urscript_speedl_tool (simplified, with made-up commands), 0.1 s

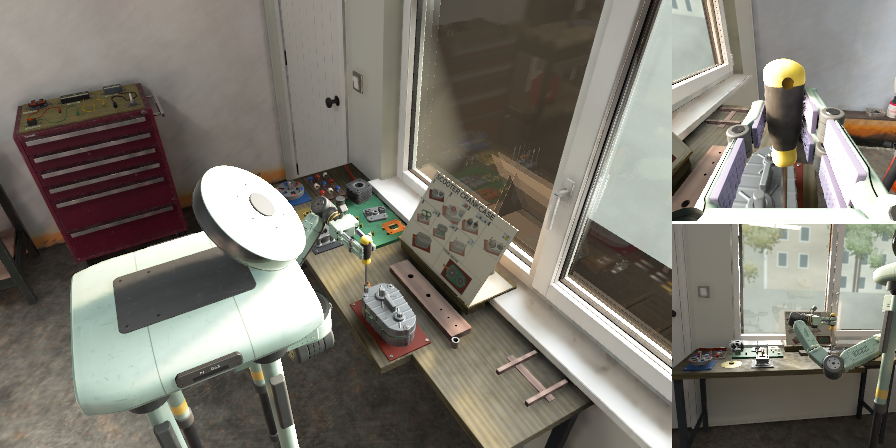R 48 929 1108, 53 3 -85, -85 0 -53, 32. Base. Camera 1209, -3 60 80, 100 4 0

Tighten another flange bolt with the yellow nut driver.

speedl(in_tool([-0.004, 0.009, 0.005, 0.05, 0.01, 0.00]), a=5)
rq_move(252)
set_base([0.000, 0.000, 0.00])
